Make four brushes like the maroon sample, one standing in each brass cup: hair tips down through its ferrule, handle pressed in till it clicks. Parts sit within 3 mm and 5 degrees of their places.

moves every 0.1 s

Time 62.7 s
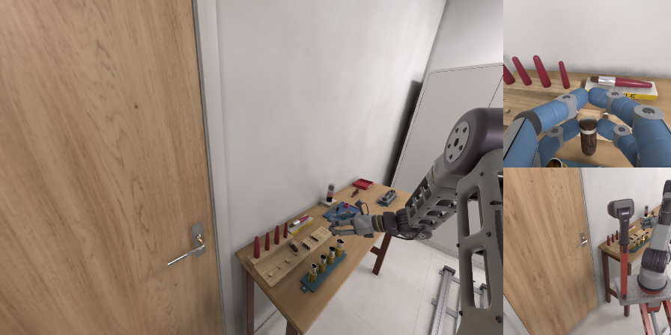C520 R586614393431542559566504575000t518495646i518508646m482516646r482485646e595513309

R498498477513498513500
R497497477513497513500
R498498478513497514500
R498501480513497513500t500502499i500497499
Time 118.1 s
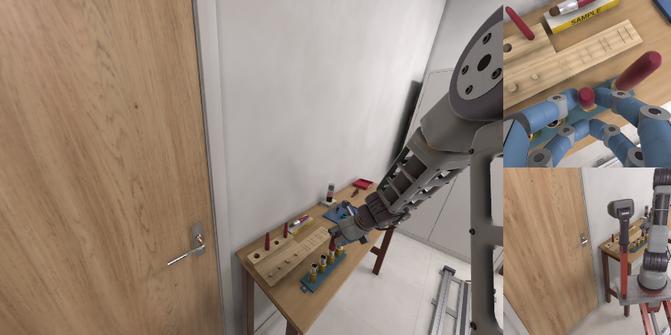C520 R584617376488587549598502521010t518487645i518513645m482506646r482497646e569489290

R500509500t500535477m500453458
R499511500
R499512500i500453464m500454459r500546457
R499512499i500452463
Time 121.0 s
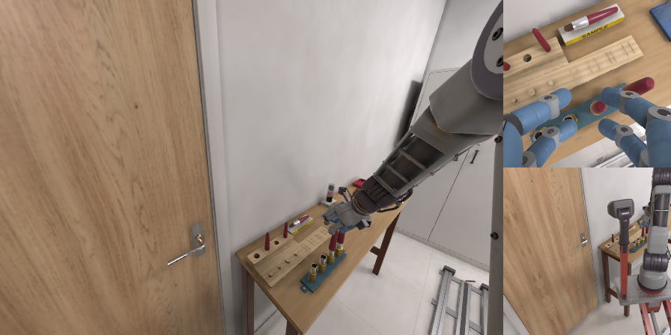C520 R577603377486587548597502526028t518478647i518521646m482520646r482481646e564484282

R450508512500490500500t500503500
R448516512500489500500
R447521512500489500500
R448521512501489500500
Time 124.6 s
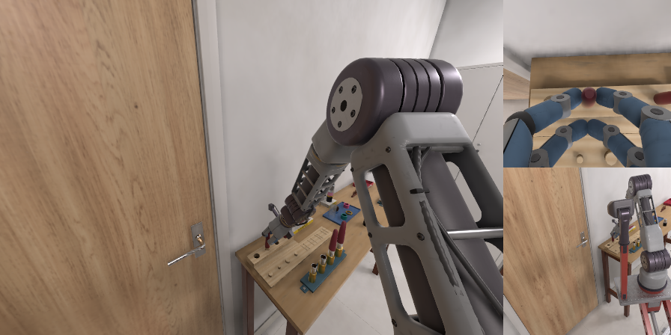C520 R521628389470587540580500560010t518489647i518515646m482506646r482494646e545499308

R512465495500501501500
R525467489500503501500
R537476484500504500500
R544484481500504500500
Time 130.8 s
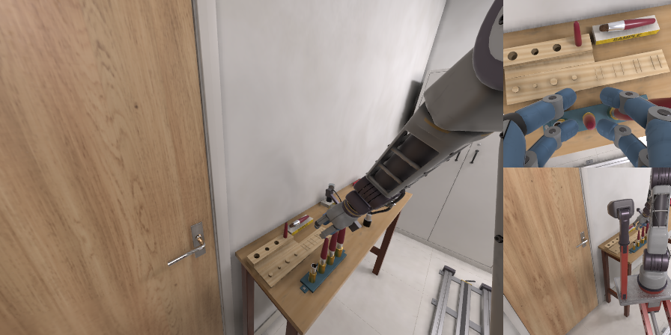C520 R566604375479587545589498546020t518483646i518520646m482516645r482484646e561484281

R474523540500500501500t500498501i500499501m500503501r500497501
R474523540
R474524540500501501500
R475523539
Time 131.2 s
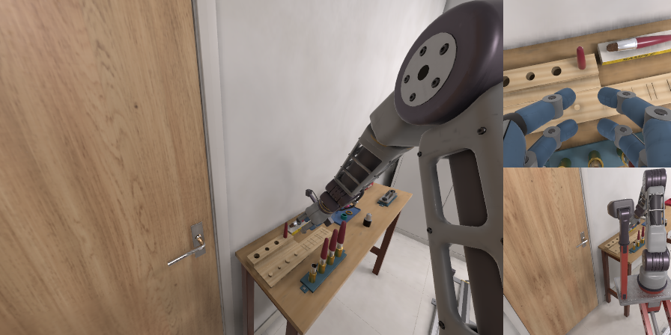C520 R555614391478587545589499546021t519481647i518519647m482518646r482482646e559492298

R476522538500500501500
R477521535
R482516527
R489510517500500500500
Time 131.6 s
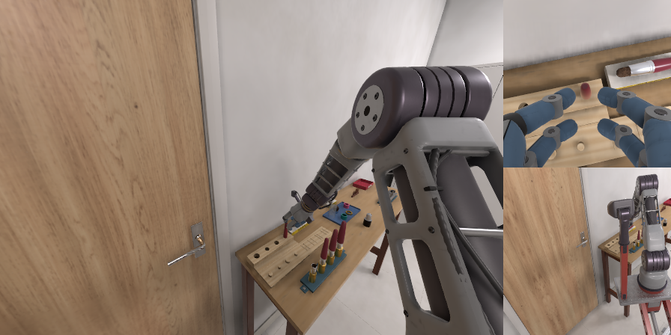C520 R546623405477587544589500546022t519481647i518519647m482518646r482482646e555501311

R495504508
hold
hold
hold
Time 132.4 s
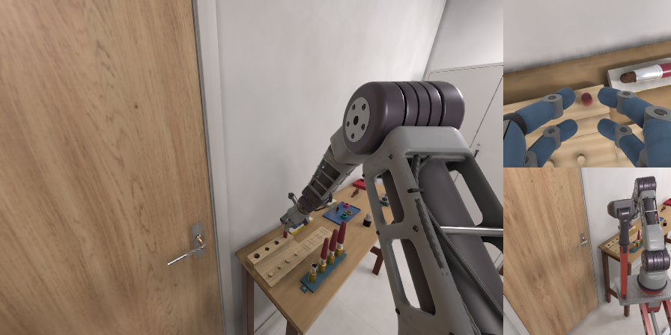C520 R544628408477587544589500546022t519481647i518519647m482518646r482482646e555505315

R500519500t500505500i500495500m500496500r500505500
R500513500t500505500
R500507500t500505500i500495500m500496500r500505500
Rt500505500i500495500m500496500r500505500
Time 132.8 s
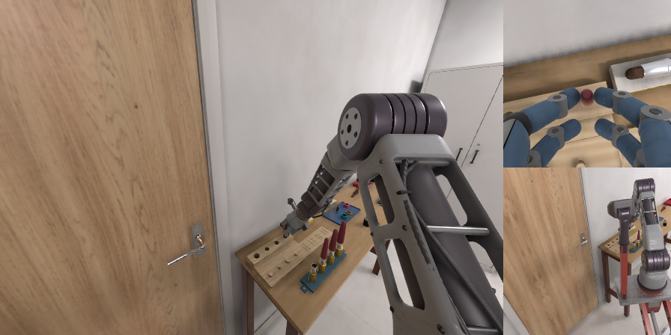C520 R544634408477587544589500546012t519486647i518514647m482515646r482486647e555508318

Rt500503500i500498500m500496500r500505500
Rt500500499i500500499m500496500r500505500
Ri500500499m500496500r500505500
Rm500496500r500505500
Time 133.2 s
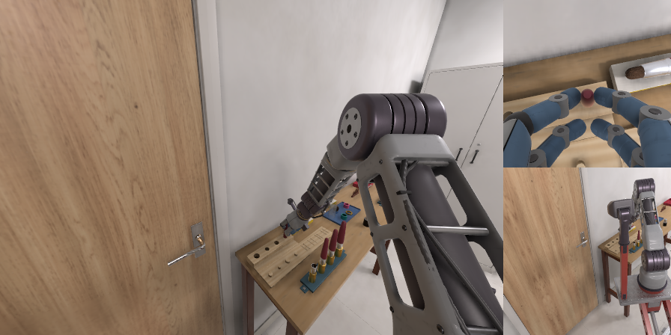C520 R544634408477587544589500546012t519487647i518515647m482510646r482491647e555508318

Rm500495500r500505500
Rm500495500r500503500
Ri500498499m500498499r500502499
R500499500t500504498i500493497m500494496r500507496
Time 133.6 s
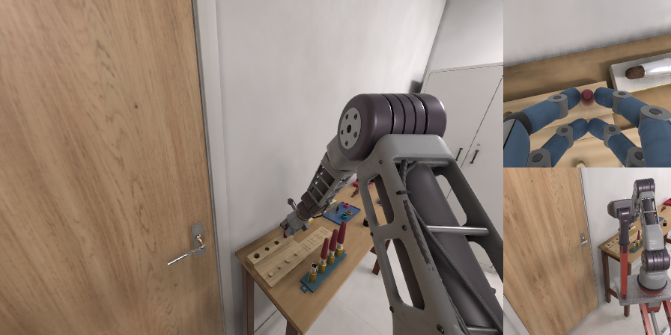C520 R544634408477587544589500546012t519487646i518514646m482508647r482494647e555508318

R500493500t500508497i500488495m500489494r500512493
R501484499t500509496i500487495m500488494r500513493
R502471495500499500500
R504462488500497500500t500508497i500489496
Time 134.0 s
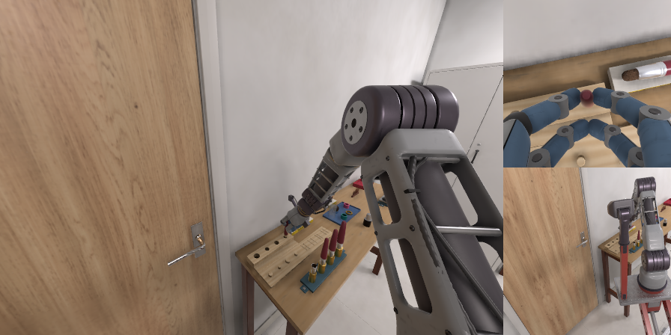C520 R544627407477587544589500546008t519488646i518512645m482507646r482496646e555504314

R508464475500495500500
R512472462500492500500
R514478455500491500500
R515482453499490500500
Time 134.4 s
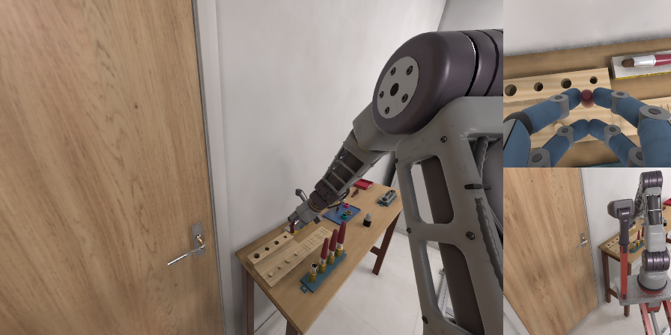C520 R549614393473587542584499555009t519488646i518513646m482507646r482496646e557493300

R514484453499490500500
R515484453499490500500
R515485452500490500500
R514488454500490500500
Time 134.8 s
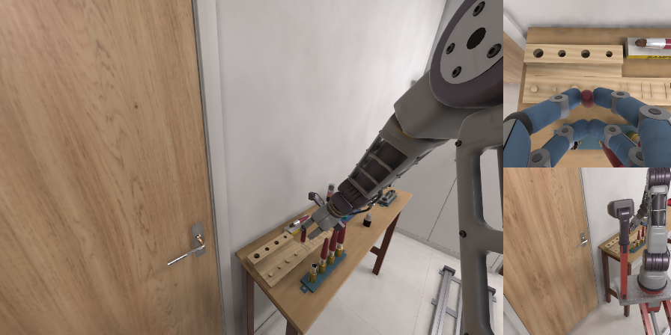C520 R555608373467587538575499566009t519488646i518513646m482507646r482496646e560485285

R511500462499491500500
R509513472499493500500
R506520484
R502517493
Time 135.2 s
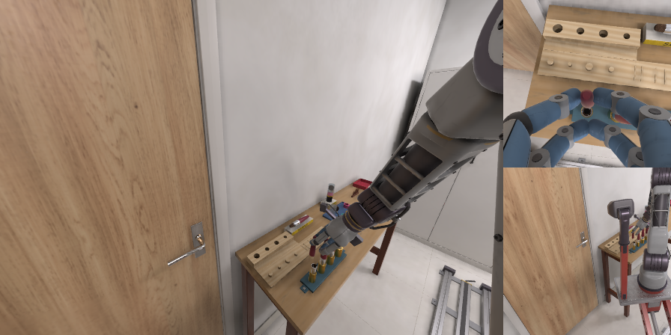C520 R559611360464587534568500573009t519488646i518513646m482507646r482496646e563484281

R500511499499500500500
hold
hold
hold
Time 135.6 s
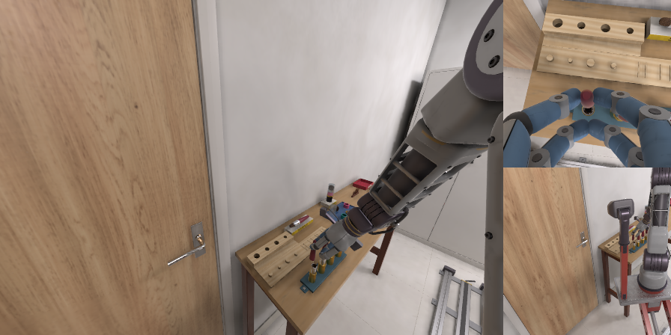C520 R559613360464587534568500573009t519488646i518513646m482507646r482496646e563485283

R502502498t500511495i500484493m500484492r500517491
R504504497500500501500t500512495i500483493m500482491r500518491
R506506496
R505506496
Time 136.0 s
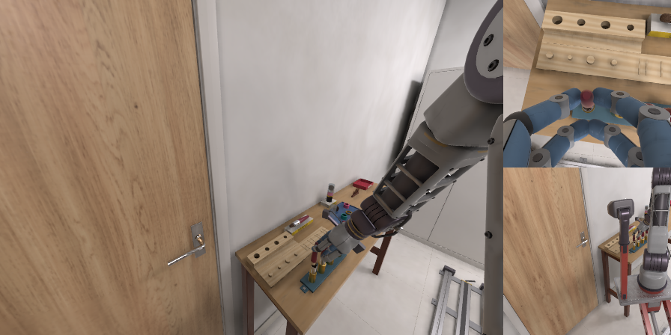C520 R560615358463587534568501573008t519488646i518512646m482507646r482496646e565485283

R503506497
R501507499
R500508500
R500508500
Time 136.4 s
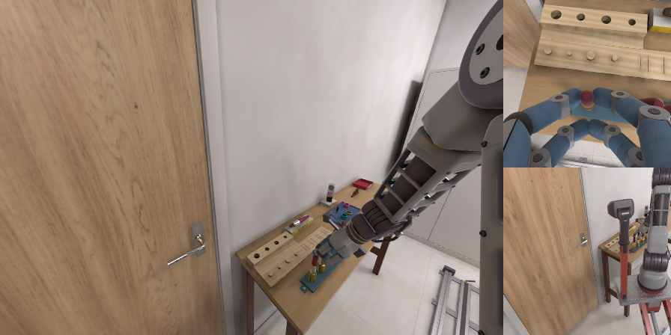C520 R561618358463587534568501573008t519488646i518512646m482507646r482496646e566486285

R500508500
R500507500
hold
hold
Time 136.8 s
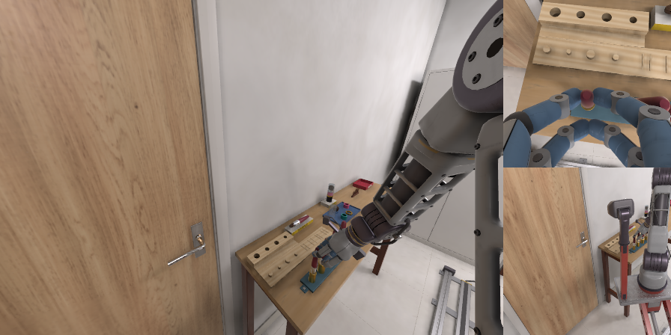C520 R561620358463586534568501573008t519489646i518512646m482507646r482496646e566487287

R500502500500500500500
hold
hold
R500503500t500516492i500478489m500477487r500523486
R500505500t500527484i500463477m500463474r500537472
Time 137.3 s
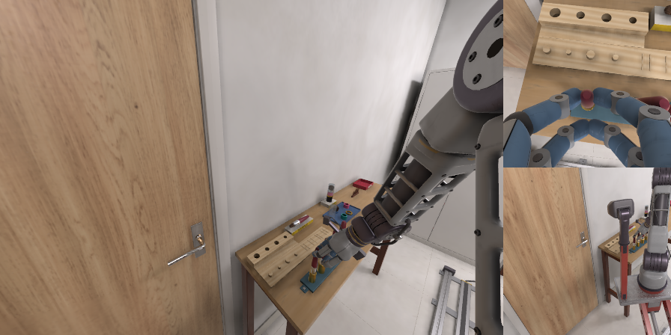C520 R561620358463586534568501573008t519489646i518512645m482507645r482496646e567487287

R500507500t500534476i500454464m500455461r500545459
R499509500m500455460r500545458
R499511500t499533477
R499512500i500453464
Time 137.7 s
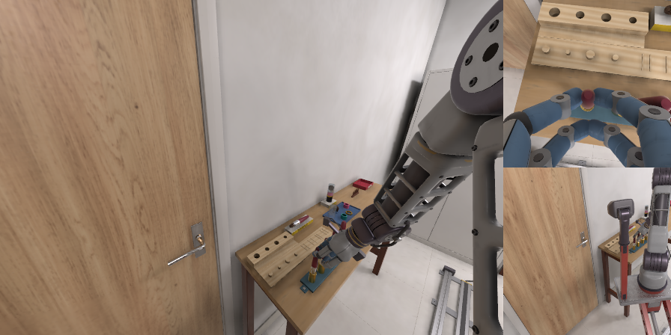C520 R561621358462586535568500573006t519490644i518512644m482506645r482497645e567488288

R499512500t499532478
R499511499
R499506499
R499501499
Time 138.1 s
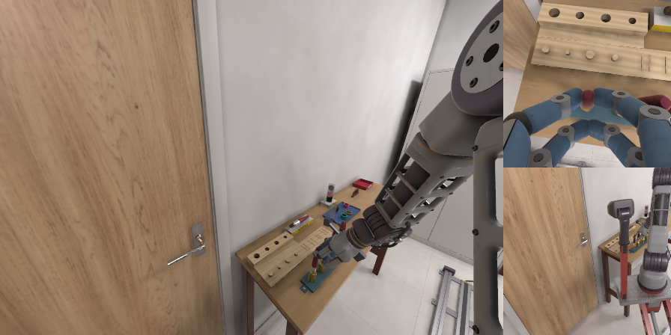C520 R561621358462586535568500573006t519490644i518512645m482506645r482497645e567488288

R498497500
R499494500
hold
R500497500
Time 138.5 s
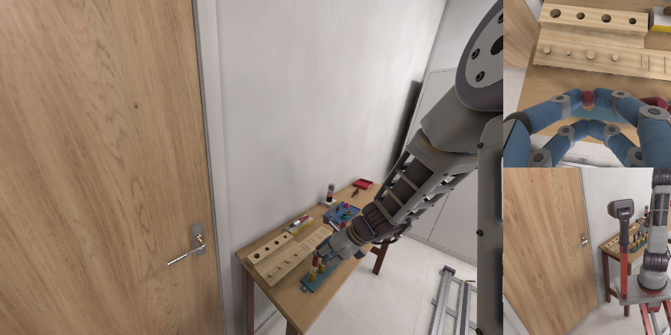C520 R561619358463586534568501573006t519490644i518512645m482506645r482497645e566487286

hold
hold
R500501500t500531479i500455466m500457463r500543461
R500504500t500516492i500475487m500476486r500524485
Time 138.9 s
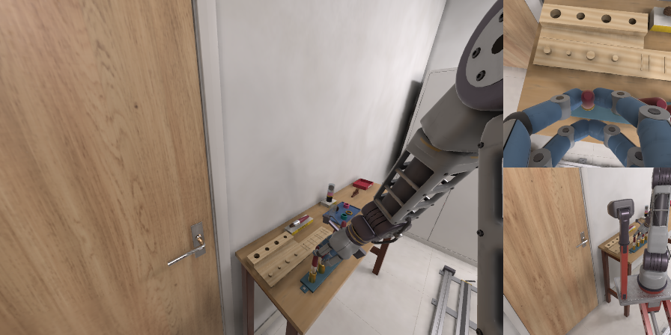C520 R561619358463586534568501573006t519490644i518512645m482506645r482497645e566487286

R500506500t500499500i500499500m500499500r500501500
R500504500i500500501m500501500r500499500
Ri500501500
R500501500t500501499m500500499r500500499
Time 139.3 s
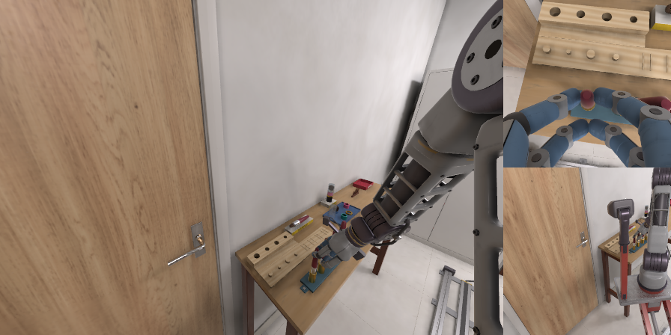C520 R561620358463586534568501573011t519487645i518514646m482508646r482494646e567487287

Rt500500499i500501499m500500499r500500499
Rt500495500i500504500m500504500r500496500
R500499500t500492501i500506500m500509500r500491500
R500492500t500492502i500506501m500509501r500488501
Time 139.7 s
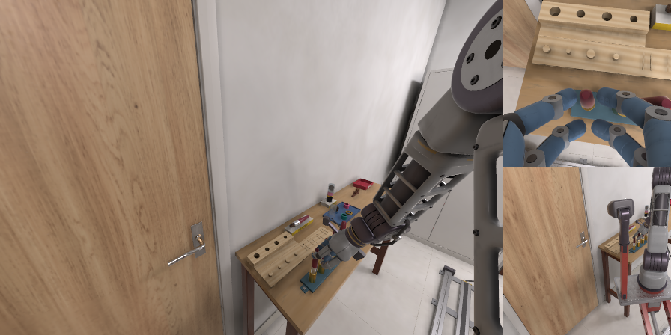C520 R561620358463586534568501573021t519482645i518519646m482514645r482489646e567487287

R500482499t500496502i500503501
R499469493t500495501i500504501m500507501r500491501
R499462484t500493500i500507500m500509500r500491500
R497462470t500494500i500506500
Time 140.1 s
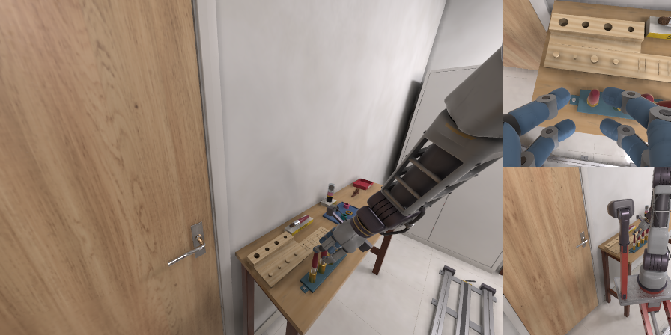C520 R561607353463586534568500573034t519474646i518524646m482523646r482478647e563482276

R496469461t500498500i500503500m500505500r500495500
R496477465
R498486477
R499494490
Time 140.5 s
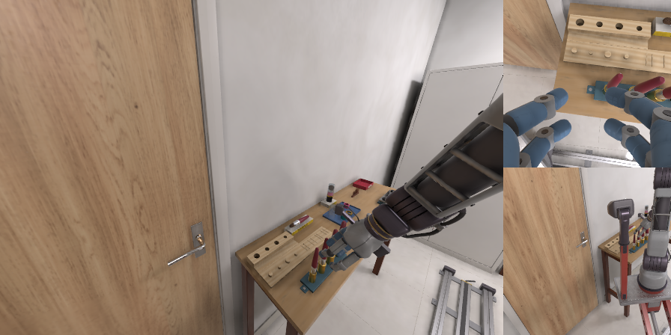C520 R559598341463586534569500573036t519474646i518526647m482526646r482474647e557477258

hold
R500500500
hold
hold
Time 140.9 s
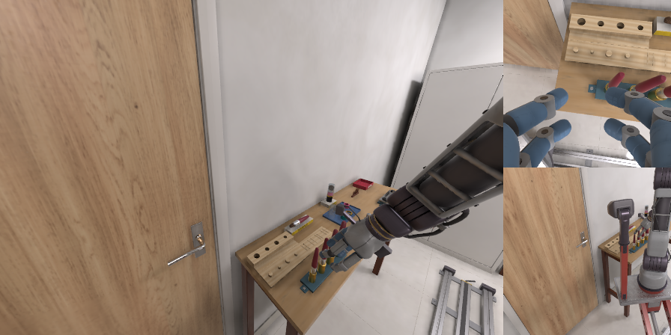C520 R559598340463586534568501573036t519474646i518526647m482526646r482474647e556477257

hold
hold
hold
hold
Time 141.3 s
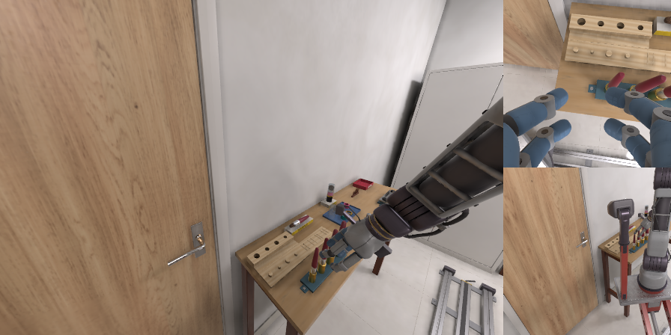C520 R559598340463586534568501573036t519474646i518526647m482526646r482474647e556477258

done
